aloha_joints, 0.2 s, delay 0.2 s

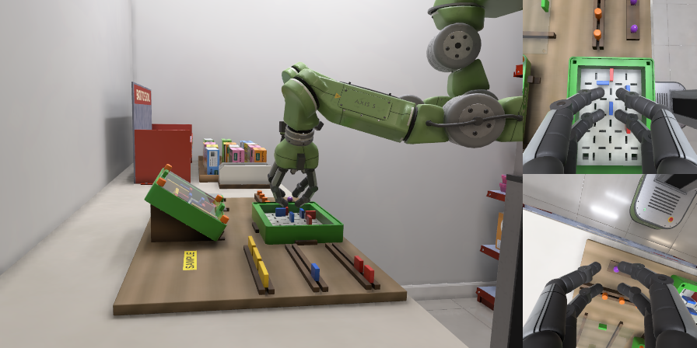R joints 20 -23 97 40 119 149 -11, 459 -335 114, 0 0 -100, -34 94 0, 23, tips 18 -20 147, 18 19 146, -18 19 147, -18 -19 147. L joints -21 2 73 31 63 -118 64, 530 -77 83, 0 -42 -91, -100 1 0, 15, tips 18 15 146, 18 -16 146, -18 -15 146, -18 15 147. Torso joints 740. Base. Camera 749 858 277, -16 -98 -15, -99 16 2
[-0.359, 0.027, 1.266, 0.544, 1.098, -2.056, 1.113, 0.12, 0.018, 0.015, 0.146, 0.018, -0.016, 0.146, -0.018, -0.015, 0.146, -0.018, 0.015, 0.147, 0.347, -0.397, 1.685, 0.692, 2.073, 2.605, -0.190, 0.18, 0.018, -0.020, 0.147, 0.018, 0.019, 0.146, -0.018, 0.019, 0.147, -0.018, -0.019, 0.147, 0.740, 0.000, 0.000, 0.000]

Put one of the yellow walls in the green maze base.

[-0.224, 0.152, 1.185, 0.468, 1.138, -2.093, 0.999, 0.12, 0.018, 0.016, 0.146, 0.018, -0.016, 0.146, -0.018, -0.016, 0.146, -0.018, 0.015, 0.147, 0.346, -0.396, 1.684, 0.692, 2.073, 2.604, -0.190, 0.19, 0.018, -0.020, 0.147, 0.018, 0.020, 0.146, -0.018, 0.020, 0.146, -0.018, -0.020, 0.146, 0.740, 0.000, 0.000, 0.000]
